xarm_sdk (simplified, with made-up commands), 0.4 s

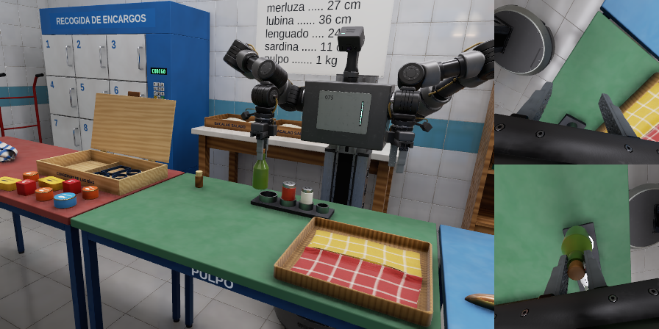R 546 -179 177, 0 0 -100, -100 0 0, 24. L 425 250 182, 0 0 -100, 93 36 0, 72. Base. Camera 1626 301 466, -86 -43 -26, -45 89 4
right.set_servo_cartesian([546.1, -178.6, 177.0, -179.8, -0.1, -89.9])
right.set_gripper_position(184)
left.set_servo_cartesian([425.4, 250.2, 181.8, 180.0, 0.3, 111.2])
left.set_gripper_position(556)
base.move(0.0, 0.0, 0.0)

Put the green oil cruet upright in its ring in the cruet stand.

right.set_servo_cartesian([539.8, -147.0, 167.5, -180.2, 0.0, -89.9])
right.set_gripper_position(78)
left.set_servo_cartesian([425.6, 250.0, 182.1, 179.9, 0.3, 111.2])
base.move(0.1, 0.0, 0.0)
